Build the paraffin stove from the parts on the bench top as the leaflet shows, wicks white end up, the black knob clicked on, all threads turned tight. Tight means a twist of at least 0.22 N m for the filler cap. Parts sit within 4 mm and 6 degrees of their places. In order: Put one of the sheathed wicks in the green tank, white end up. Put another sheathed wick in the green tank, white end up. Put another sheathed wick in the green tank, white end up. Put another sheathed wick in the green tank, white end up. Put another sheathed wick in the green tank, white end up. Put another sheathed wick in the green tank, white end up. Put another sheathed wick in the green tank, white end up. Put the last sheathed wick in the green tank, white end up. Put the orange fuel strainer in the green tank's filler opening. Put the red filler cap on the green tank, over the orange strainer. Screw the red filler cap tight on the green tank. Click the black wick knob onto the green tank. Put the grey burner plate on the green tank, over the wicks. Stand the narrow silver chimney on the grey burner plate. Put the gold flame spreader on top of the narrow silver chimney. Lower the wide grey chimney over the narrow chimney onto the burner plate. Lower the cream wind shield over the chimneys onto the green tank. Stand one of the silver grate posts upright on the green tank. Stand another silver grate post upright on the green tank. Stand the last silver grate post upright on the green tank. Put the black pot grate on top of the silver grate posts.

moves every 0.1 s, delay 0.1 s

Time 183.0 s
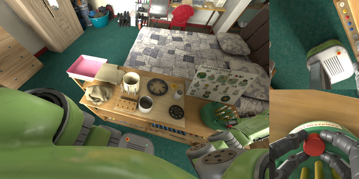C558 R669667278500600500400500495020t519482646i518518646m482516646r482484646e597613250 L373678279500600500571500571126t518574647i518426647m482426647r482574647e445631259

R499499500500444500500i500502500m500503500
R499499499500465500500
R499500499500487500500m500499500r500499500
hold
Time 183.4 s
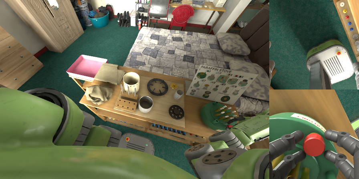C558 R669667278500600500430500429030t518477646i518523646m482523646r482478646e597611250 L373678280500600500571500571126t518574647i518426647m482426647r482574647e445631259

hold
hold
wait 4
Rt500504500i500496500m500496500r500504500
Rt500509500i500490500m500491500
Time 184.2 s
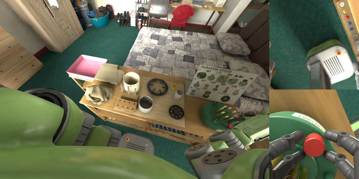C558 R669668278500600500431500428030t518477646i518523646m482523646r482478646e597611250 L373678280500600500571500571126t518574647i518426647m482426647r482574647e445631259

Rt500504500m500496500r500504500
Rt500504500i500496500m500496500r500504500
Rt500499500i500501500m500497500r500504500
Ri500501500r500504500
